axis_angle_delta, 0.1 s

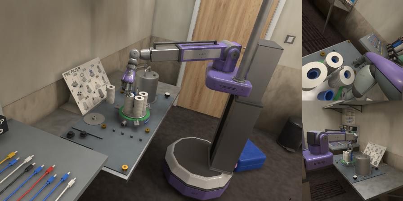R 609 360 919, 2 -3 -100, -9 100 -3, 74, tips 15 3 122, 24 92 122, 7 92 123, -9 32 78, -18 32 70. Base. Camera 291 1534 1555, 13 -86 -49, -97 -22 14

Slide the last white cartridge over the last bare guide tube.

position: 3.4 -2.7 0.7; rotation: 0.04 0.02 -1.00 10.7; gripper: 7.4; thumb: 0.0 0.0 0.0; index: 0.0 0.0 0.0; middle: 0.0 0.0 0.0; ring: 0.0 0.0 -0.1; little: 0.0 0.0 0.1
base: 0.0 0.0 0.0
